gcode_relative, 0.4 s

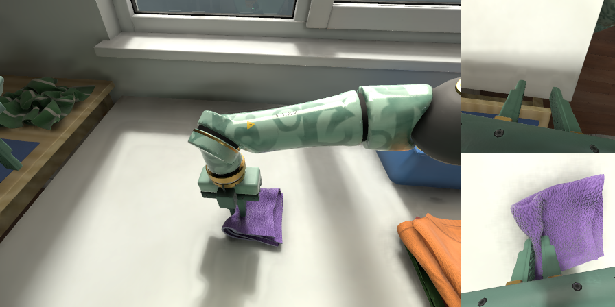R 481 18 22, -2 -18 -98, -9 -98 18, 11. L 390 355 216, -1 0 -100, -100 7 1, 36. Base. Head 6 46. Camera 227 9 461, 69 7 -72, 10 -99 0

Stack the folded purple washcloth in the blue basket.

T1 G91 G1 X-0.4 Y-2.0 Z8.0 A0.0 B0.0 C0.0 S5.1
